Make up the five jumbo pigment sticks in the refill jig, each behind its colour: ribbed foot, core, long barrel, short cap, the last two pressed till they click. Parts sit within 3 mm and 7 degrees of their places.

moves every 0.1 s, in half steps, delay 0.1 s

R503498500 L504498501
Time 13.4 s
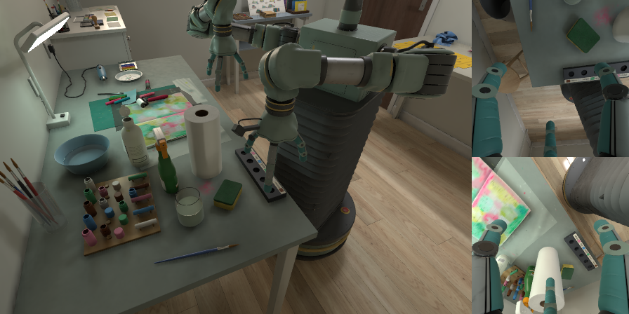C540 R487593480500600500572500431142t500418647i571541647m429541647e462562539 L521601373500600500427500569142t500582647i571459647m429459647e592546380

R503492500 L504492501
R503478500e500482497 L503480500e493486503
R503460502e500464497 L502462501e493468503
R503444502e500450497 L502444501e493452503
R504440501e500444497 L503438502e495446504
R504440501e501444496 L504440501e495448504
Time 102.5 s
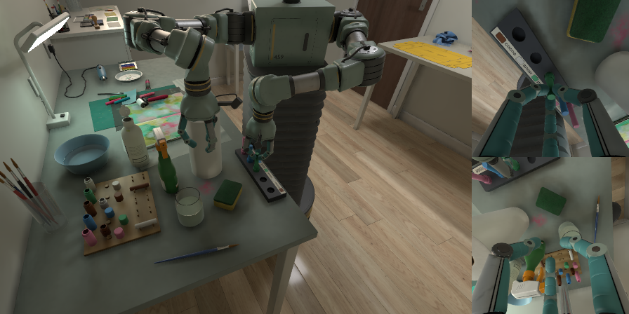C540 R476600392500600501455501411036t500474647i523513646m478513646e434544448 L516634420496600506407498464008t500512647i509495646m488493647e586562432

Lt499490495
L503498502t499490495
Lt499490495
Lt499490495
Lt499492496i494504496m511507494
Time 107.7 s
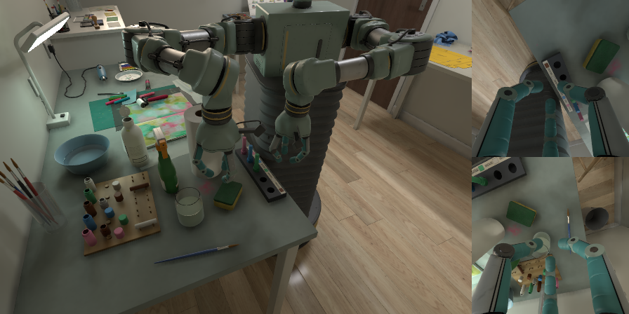C540 R487602366501600501453501412029t500478646i520512646m481511646e441546420 L534615397495600505412498453028t500522647i519489647m481489646e603549417

R372546524499582502500t500504499i494497498m505497498
R372548524500588503500t500498501i501501501m498501501
R374548525500592500500t500497501i503502502m497502502
R375548524500594500500
R375548526500596500500t500498501
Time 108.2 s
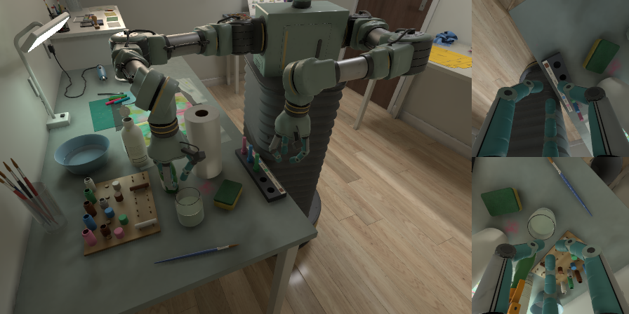C540 R457614370500600501409501458023t500480645i516510645m484509645e427554434 L534615397495600505412498453028t500522647i519489647m481489646e603549417

R375548526500594503500
R374548528500592503500
R374546528499590502500
R373546530499584502500
R376544529499576502500
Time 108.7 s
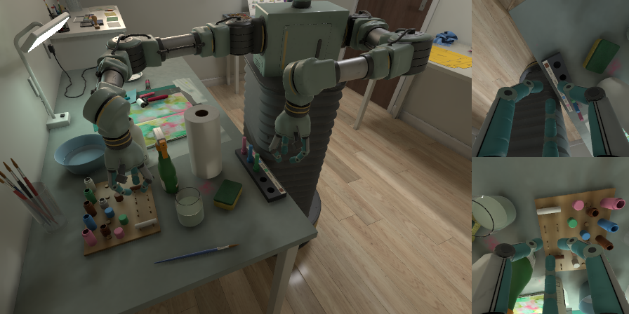C540 R427626376501600501406500533028t500478646i519511647m481511646e419560446 L534615397495600505412498453028t500522647i519489647m481489646e603549417

R390540527499564502500
R407538524499550502500
R427534519499530502500
R448530514499516502500
R473518507
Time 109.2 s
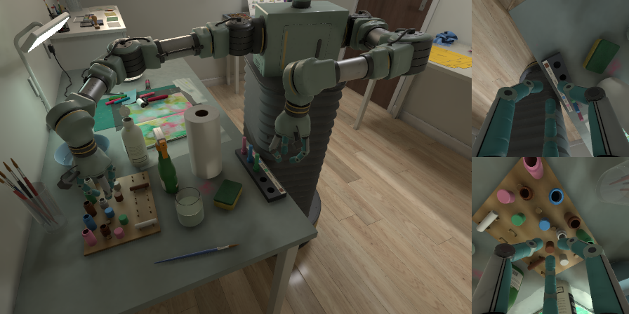C540 R402637381501600500432500573028t500478646i519511647m481511646e418564449 L534615397495600505412498453028t500522647i519489647m481489646e603549417

hold
hold
hold
R502496504
hold
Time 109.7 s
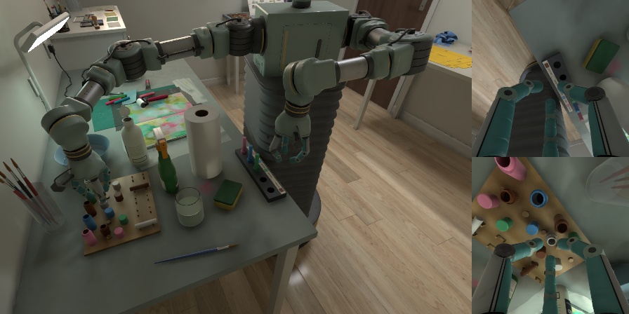C540 R398639382500600500434500575028t500478646i519511647m481511646e418565448 L534615397495600505412498453028t500522647i519489647m481489646e603549417

R500504503500502500500
R499518502500506500500
R497528500
R499528502500504500500
R500520503
hold
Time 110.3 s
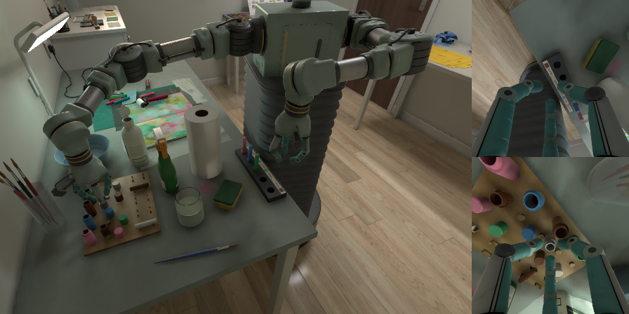C540 R397645382500600500436500577028t500478646i519511647m481511646e419567447 L534615397495600505412498453028t500522647i519489647m481489646e603549417

R502500504
hold
Rt500505500i496497500m504498500
R503496502
Rt500505500i496497500m504498500
Rt500505500i495497500m504497500
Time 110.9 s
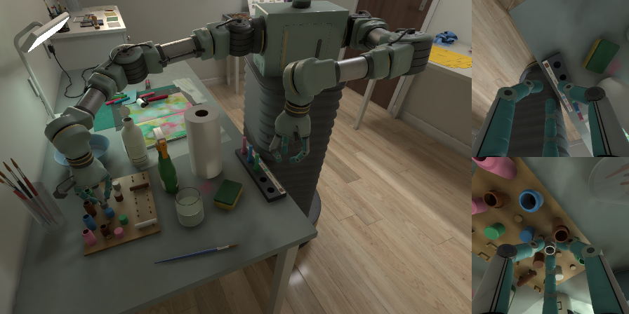C540 R397646382500600500436500577020t500482646i516509647m484509646e419567446 L534615397495600505412498453028t500522647i519489647m481489646e603549417

Rt500505500m504497500
Rt500505500i495497500m504497500
Rt500502499i496498498m504498498
Rt500506496i491495494m509495494
Rt500510494i486492491m514492491
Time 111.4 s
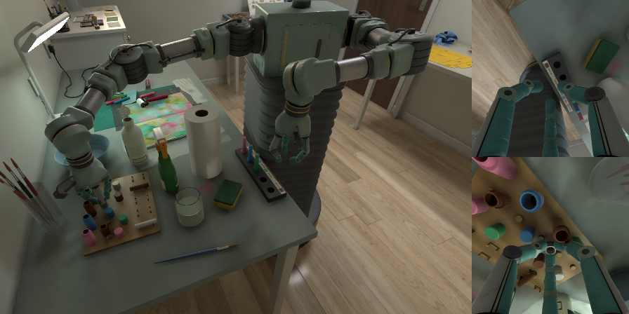C540 R397646382500600500436500577015t500485647i513507648m487508647e419567446 L534615397495600505412498453028t500522647i519489647m481489646e603549417

Rm513493492
hold
hold
hold
R512478501500498500500 L515484496
R524458497500494500500 L531470488498500499500
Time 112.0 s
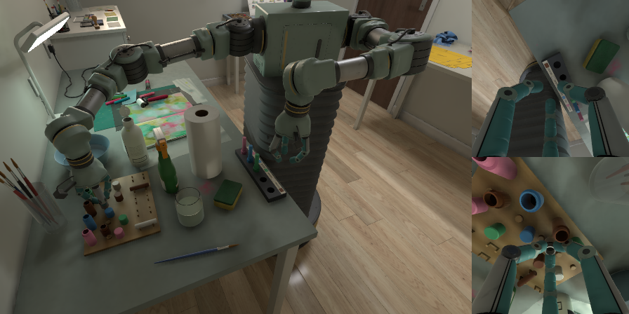C540 R397646382500600500436500577012t500486646i512507646m488507646e419567447 L534615397495600505412498453028t500522647i519489647m481489646e603549417

R550438489500484500500 L555460475495500497500
R573428481500474500500 L570460467493500495500
R595422470500464500500 L577458461492500494500
R610422463500456500500 L568458463495500494500
R621428461500448500500 L553464471
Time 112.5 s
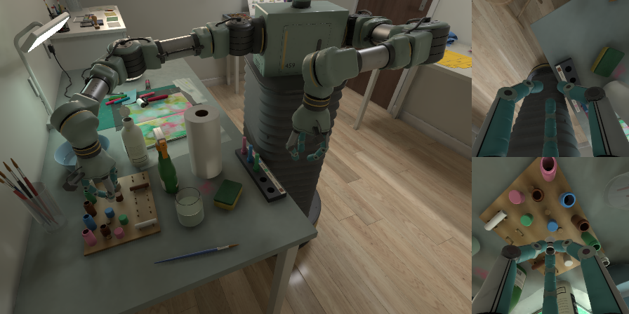C540 R409633378500600500425500566012t500486646i512507646m488507646e418563448 L546607390498600502412499453028t500522647i519489647m481489646e611543418

R624434464500444500500 L538474478
R629442467500440500500e530476448 L520486490e503492502
R635450473500438500500 L510492497e500502500
R640460482500436500500
R642468494500434500500t500510495i488492493m512494494
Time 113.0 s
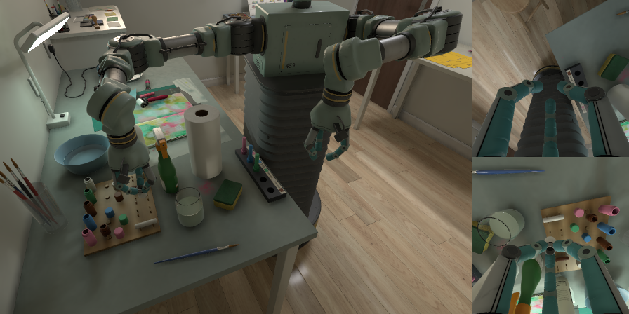C540 R439619369500600500404500526012t500486646i512507646m488507646e423558439 L554602385500600501412500453028t500522647i519489647m481489646e615538419

R644480505501432498500
R645490518501432498500
R642502532501432498500
R638510547500434500500
R632518560500434500500
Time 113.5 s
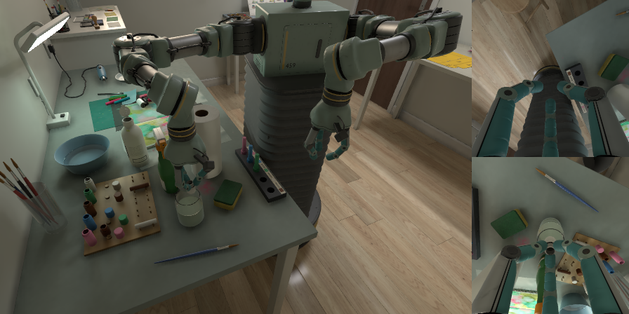C540 R475616372499600500406500467012t500486646i512507646m487507646e433555427 L554602385500600501412500453028t500522647i519489647m481489646e615539419

R628526569501436498500
R619534578501440498500
R613540583501442498500
R602544591501446498500
R596548593501452498500
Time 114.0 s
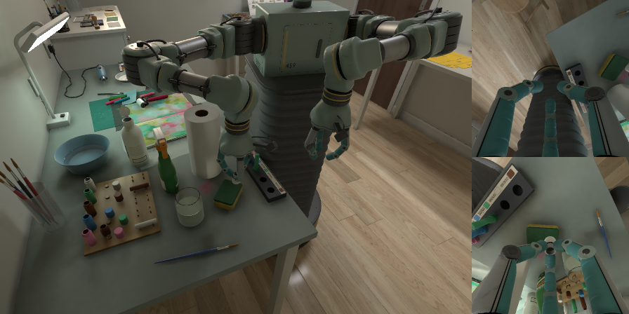C540 R501623387499600500430499429012t500486646i512507646m487507646e440558420 L554602385500600501412500453028t500522647i519489647m481489646e615539419

R581548590501460498500
R567546578498468499500
R549544562498478499500
R535540547500488500500
R519524528
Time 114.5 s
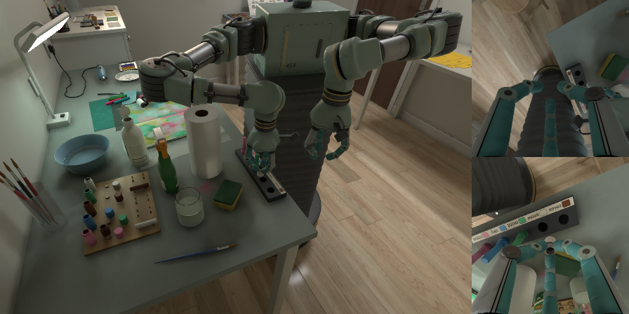C540 R520635407499600499456499410012t500486646i512507646m487507646e452566411 L554602385500600501412500453028t500522647i519489647m481489646e615539419

hold
R502500504501500498500
hold
hold
R502496501
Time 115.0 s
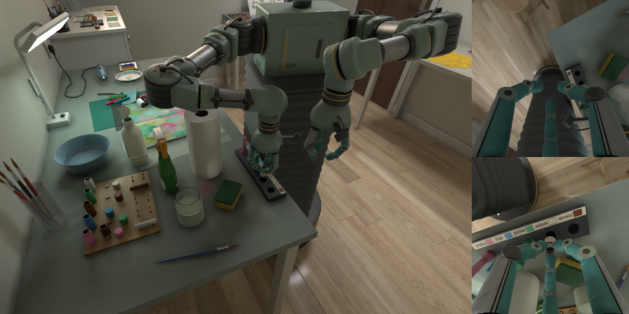C540 R521638409500600500457500410012t500486646i512507646m487507646e452568411 L554602385500600501412500453028t500522647i519489647m481489646e615539419

hold
hold
R500496500
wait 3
R505506503498500503500
R508514503498500506500
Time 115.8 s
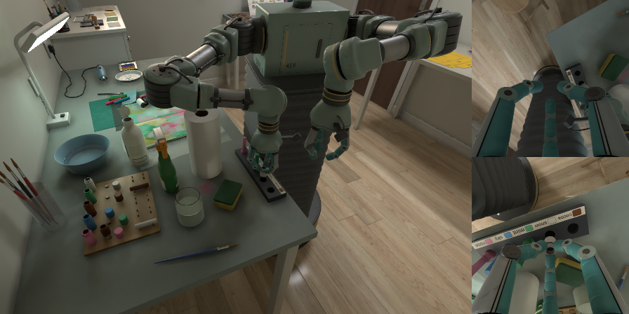C540 R521638409500600500457500410012t500486646i512507646m487507646e452568411 L554602385500600501412500453028t500522647i519489647m481489646e615539419

R507518505498500506500
R503516502
R500518503
R500520503
R502520504
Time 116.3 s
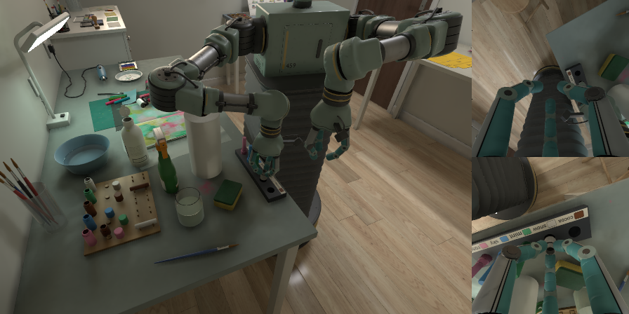C540 R522642409497600499457498410012t500486646i512507646m487507646e455569410 L554602385500600501412500453028t500522647i519489647m481489646e615539419

R503518502
R502510501
hold
hold
hold
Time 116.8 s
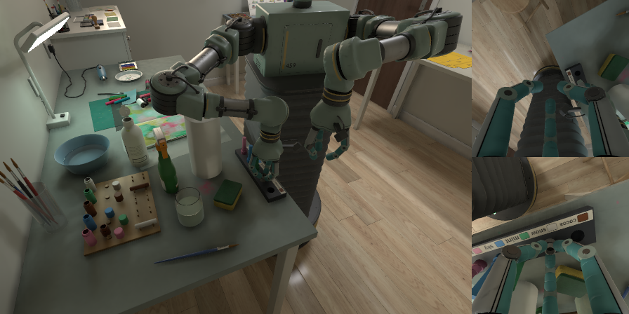C540 R521646409497600499457498410012t500486646i512507646m487507646e455572410 L554602385500600501412500453028t500522647i519489647m481489646e615539419

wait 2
Rt500505498i494495497m506497497
Rt500501500i499500500m501500500
Rt500498500i501501500m499501500
Rt500497500i502501500m498501500
Rt500496499i503501499m497502499
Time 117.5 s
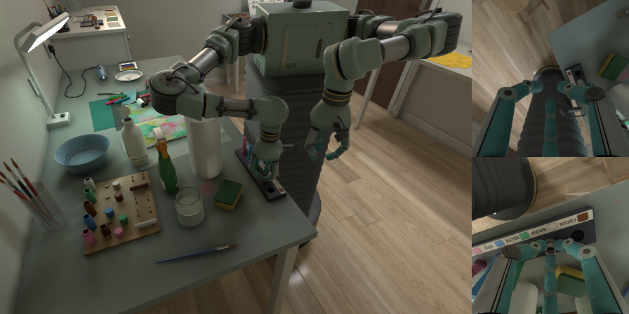C540 R521646409497600499457498410016t500484647i514508647m486508647e455572410 L554602385500600501412500453028t500522647i519489647m481489646e615539419

Rt500494500i506503500m495503500
hold
Ri504503500
Rm498501500
Rt500499500i501501500
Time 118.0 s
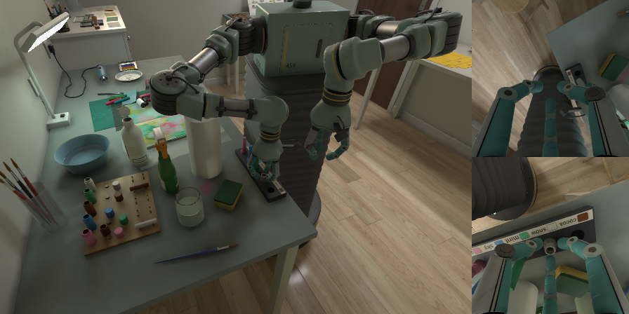C540 R521646409497600499457498410030t500477646i520511646m480511646e455572410 L554602385500600501412500453028t500522647i519489647m481489646e615539419

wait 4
R502498504
hold
hold
R500498503
hold
hold
R495480497500502500500
R484460488500506500500
R464442472499516502500
R444436455499528502500i499500500
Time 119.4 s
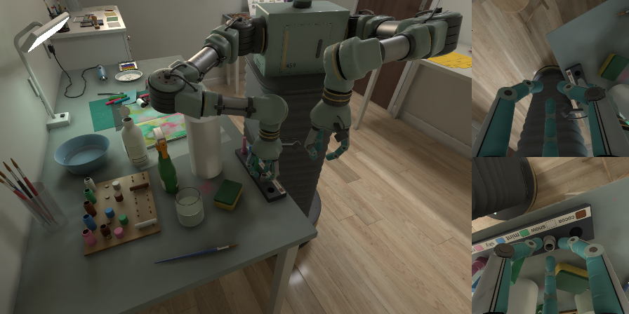C540 R520641407497600499455498411030t500477646i520511646m480511646e452568411 L554602385500600501412500453028t500522647i519489647m481489646e615539419

R421436439497542500500t500504499i495497498m505497498
R405438430496552499500t500500501i499500500m500500501
R394444424494562501500t500504499i495497498m505497498
R392450425494566501500t500499500i502501501m499501501
R388460427494570501500
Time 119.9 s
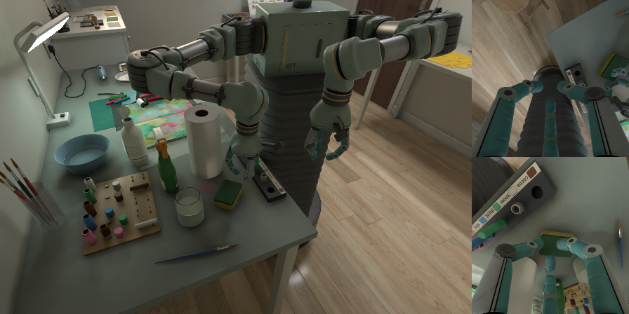C540 R502629394497600498428497430026t500479647i517510646m482510646e439561420 L553602385500600501412500453028t500522647i519489647m481489646e615539419

R384468429494572501500
R378476430494574501500
R376482433493576500500m499500500
R372490438493576500500
R371496442493576500500
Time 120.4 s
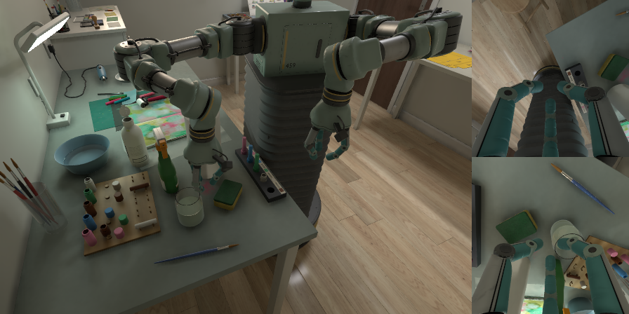C540 R474622376496600497402495482028t500478646i519511646m482511646e429559430 L554602385500600501412500453028t500522647i519489647m481489646e615539419

R371504447493576500500
R370510451491574499500
R369518456491570499500
R369526463491566499500
R371536471493562500500
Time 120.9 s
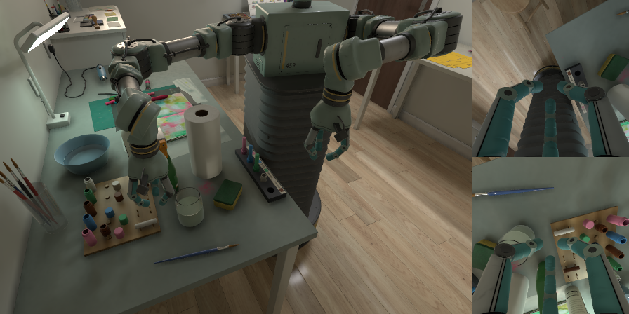C540 R443624363495600495409498542028t500478646i519511646m481511646e426561434 L554602385500600501412500453028t500522647i519489647m481489646e615539419

R375542479494556498500
R388546488494548498500
R405548496496538499500
R430546502496524502500
R452540505497512500500
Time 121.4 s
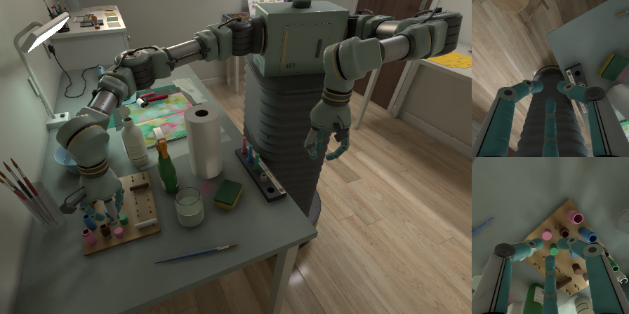C540 R412636357495600493438502578028t500478646i519511646m481511646e430567430 L554602385500600501412500453028t500522647i519489647m481489646e615539419

R474522506
hold
R502498504
hold
hold
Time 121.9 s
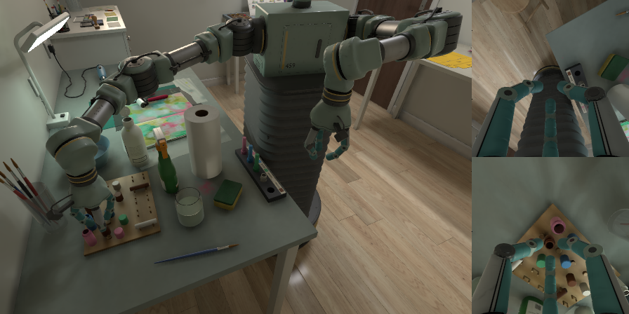C540 R407641358494600492440503580028t500478646i519511646m481511646e431569430 L554602385500600501412500453028t500522647i519489647m481489646e616539419

R503496502
hold
R505500503499496502500
R505508506500488503500
R505516506500486503500
R504518505
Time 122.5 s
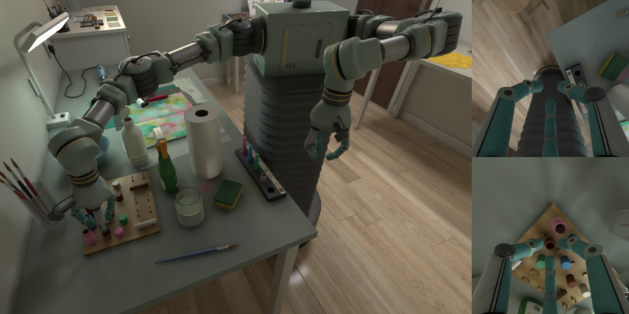C540 R408642358494599492438502578028t500478646i519511646m481511646e430570430 L554602385500600501412500453028t500522647i519489647m481489646e615539419

R502518504
R502514504
hold
R502500504
hold
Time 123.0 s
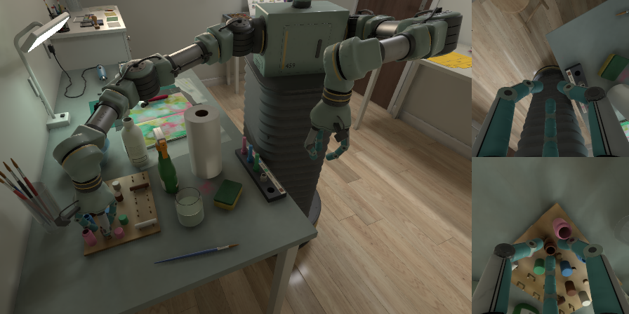C540 R408646358493599492435502576028t500478646i519511646m481511646e431572430 L554602385500600501412500453028t500522647i519489647m481489646e615539419

Rt500504500i496498500m504498500
hold
Rt500504500i496497500m504498500
Rt500504500i496497500m504498500
Rt500504500i496497500m504498500
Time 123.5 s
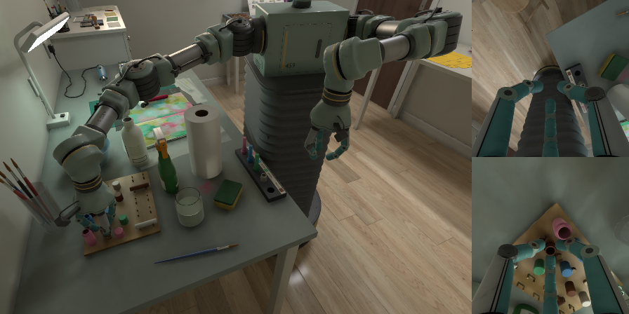C540 R408646358493599492435502576019t500482646i515509647m485509647e431572430 L554602385500600501412500453028t500522647i519489647m481489646e615539419

Rt500504500i495498500m504498500
Rt500500499i498499499m502499499
Rt500504498i493496496m506496496
Rt500508496i488493493m511493493
Rt500510495i486492492m513492492
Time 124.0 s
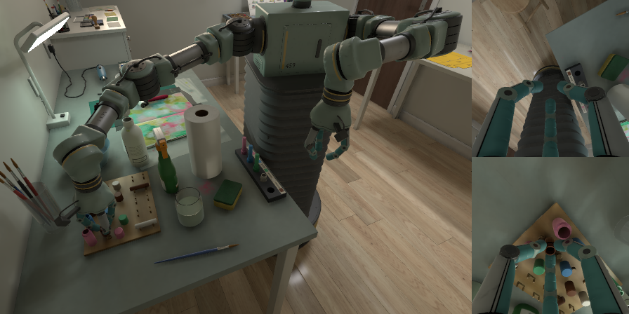C540 R408646358493599492435502576014t500485646i512507646m487507646e431572430 L554602385500600501412500453028t500522647i519489647m481489646e615539419

Rm512494493
Rt500509496m512494494
Ri488492493
hold
hold
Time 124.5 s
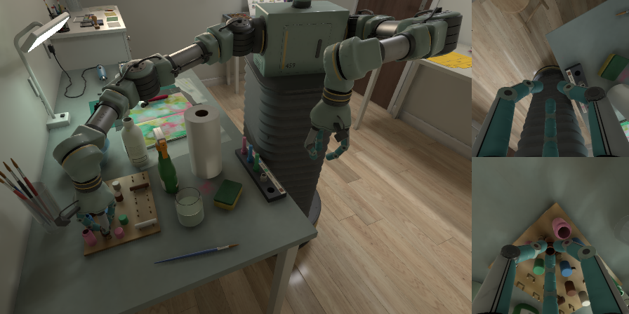C540 R408646358493599492435502576012t500486646i512507646m488506645e431572430 L554602385500600501412500453028t500522647i519489647m481489646e615539419

R513478502500496500500 L507484505
R527456500500492500500 L511468505
R552436496500484500500 L518450506
R577428491502474501500 L520444507
R604428489503462500500 L517448507
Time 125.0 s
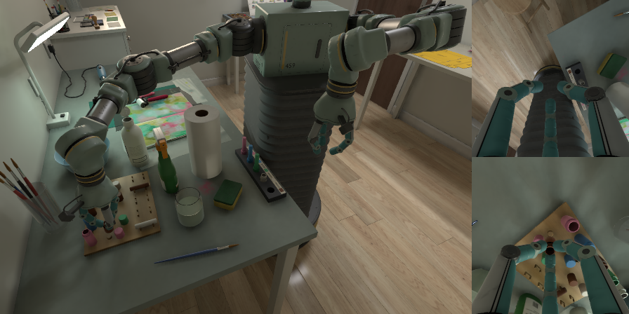C540 R414639357494599492430502571012t500485646i512506646m488507646e429569431 L555596385500600501412500453028t500522647i519489647m481489646e617536420

R624432485504452501500 L512458504
R635442486504446501500 L506474502
R640452487504442501500 L503488502
R642464494504438501500
R646476502504436498500
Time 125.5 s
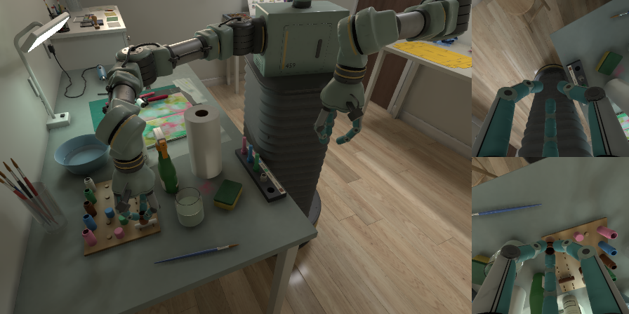C540 R443625354496600493407499537012t500485646i512506646m488507646e431562428 L557590386500600501412500453028t500522647i519489647m481489646e618530422

R646488513504434498500
R645500525504432498500
R642510538501432498500
R639516550501432498500t500510495i489492493m511493494
R631522562501432498500
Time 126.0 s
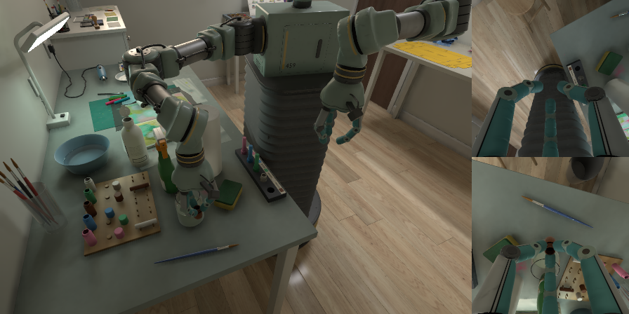C540 R477625358500600494401499483012t500485646i512506646m488507646e438561421 L557590386500600501412500453028t500522647i519489647m481489646e618530422

R626524571502434497500
R621526582502438497500
R616524588501440496500
R609524595500444497500
R603524596500448497500
